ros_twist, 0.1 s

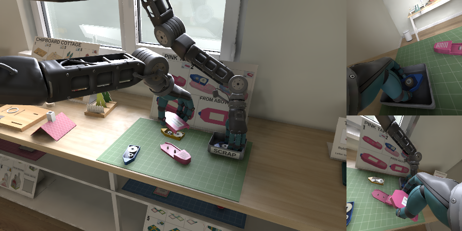R 324 -57 204, -9 6 -99, 47 88 1, 45, tips 15 14 124, 21 74 125, 4 74 125, -12 73 121. L 480 136 23, -10 -5 -99, -41 91 0, 38, tips 16 -19 124, 21 -71 125, 4 -71 125, -13 -71 121. Base. Camera 572 -697 593, -31 82 -48, 93 37 2

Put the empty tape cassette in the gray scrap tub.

right_twist: {linear: {x: 0.000, y: 0.000, z: 0.000}, angular: {x: 0.00, y: 0.00, z: 0.00}}
right_gripper: {position: 0.030}
right_thumb: {thumb_x: 0.000, thumb_y: 0.000, thumb_z: 0.000}
right_index: {index_x: 0.000, index_y: 0.000, index_z: 0.000}
right_middle: {middle_x: 0.000, middle_y: 0.000, middle_z: 0.000}
right_ring: {ring_x: 0.000, ring_y: 0.000, ring_z: 0.000}
left_twist: {linear: {x: -0.005, y: -0.002, z: -0.006}, angular: {x: 0.00, y: 0.00, z: 0.00}}
left_gripper: {position: 0.023}
left_thumb: {thumb_x: 0.000, thumb_y: 0.000, thumb_z: 0.000}
left_index: {index_x: 0.000, index_y: 0.000, index_z: 0.000}
left_middle: {middle_x: 0.000, middle_y: 0.000, middle_z: 0.000}
left_ring: {ring_x: 0.000, ring_y: 0.000, ring_z: 0.000}
cmd_vel: {linear: {x: 0.000, y: 0.000}, angular: {z: 0.00}}
